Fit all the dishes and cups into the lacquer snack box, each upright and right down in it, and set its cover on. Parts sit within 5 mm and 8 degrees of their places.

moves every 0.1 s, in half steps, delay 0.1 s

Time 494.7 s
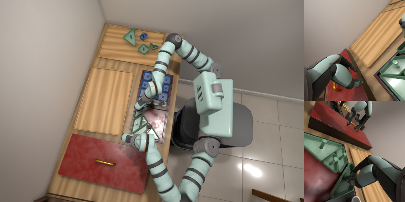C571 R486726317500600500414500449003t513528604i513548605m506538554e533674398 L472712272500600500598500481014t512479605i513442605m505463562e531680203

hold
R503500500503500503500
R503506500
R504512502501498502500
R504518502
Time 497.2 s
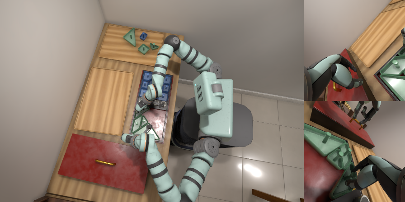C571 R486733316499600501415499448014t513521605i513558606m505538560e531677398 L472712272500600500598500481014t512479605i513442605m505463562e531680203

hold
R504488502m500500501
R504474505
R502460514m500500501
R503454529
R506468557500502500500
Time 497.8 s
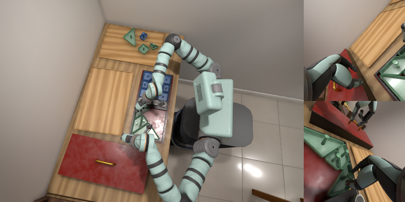C571 R486727319499600501415499448014t513521605i513558606m505538561e534674401 L472712272500600500598500481014t512479605i513442605m505463562e531680203

R505486584m500499501
R504496598
R505498603e547514572
R505498606m500500501
R506496604
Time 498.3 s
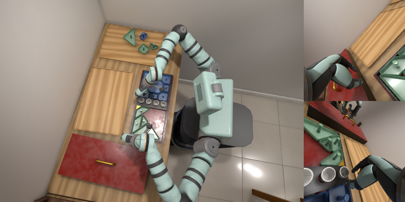C571 R487725343498600500414499449014t513521605i513558606m505537562e547677421 L472712272500600500598500481014t512479605i513442605m505463562e531680202

R505496603502502499500
R503496604
R503498604
R503498604
R503496604500502500500
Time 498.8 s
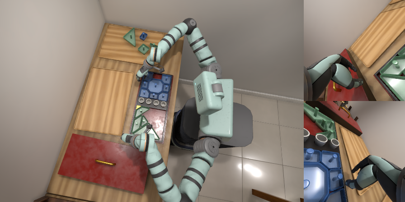C571 R488725372499600501414499449014t513521605i513558606m505537562e563684436 L472712272500600500598500481014t512479605i513442605m505463562e531680202

R505496603
R505498603
R505498603
R505496603502502499500
R505496603
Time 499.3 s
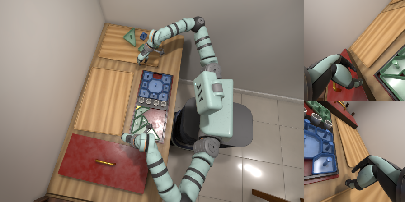C571 R488725401499600500413499450014t513521605i513558606m505537562e577688442 L472712272500600500598500481014t512479605i513442605m505463562e531680203

R505498603
R504498601e513502503
R503500591
R504504580
R502508553
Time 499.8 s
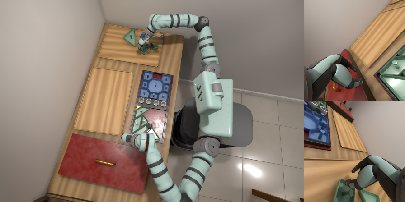C571 R489725428500600500413499450014t513521605i513558606m505537562e581689443 L472712272500600500598500481014t512479605i513442605m505463562e531680203

R503508526
R502502509500502500500
hold
hold
R502498496
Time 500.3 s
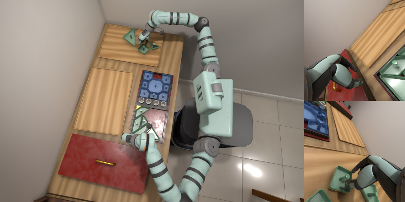C571 R489727434500600500413500451014t513521605i513558606m505537562e582690443 L472712272500600500598500481014t512479605i513442605m505463562e531680203

hold
R503500497
R503508495
R502516493t500503499i500496499
R502520496t501507498i501492498m500500498
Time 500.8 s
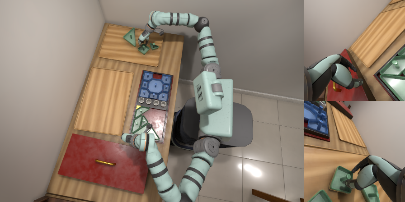C571 R489729433500600500413500451014t513521605i513558606m505537562e582690444 L472712272500600500598500481014t512479605i513442605m505463562e531680203

R502520499t500505500i500494500m500499500
R503514500m500500501
R503506500i500498501m500500501
Rt500503500i501495500
Rt500504500i501494500
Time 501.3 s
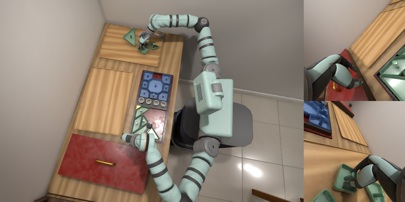C571 R489734433500600500413500451005t513526604i513551606m505537562e582691444 L472712272500600500598500481014t512479605i513442605m505463562e531680203

Rt500505500i500500499
Rt500503499i500496498
Rt501506498i501492497m500500498
R502498496m500500497
Rt500506498
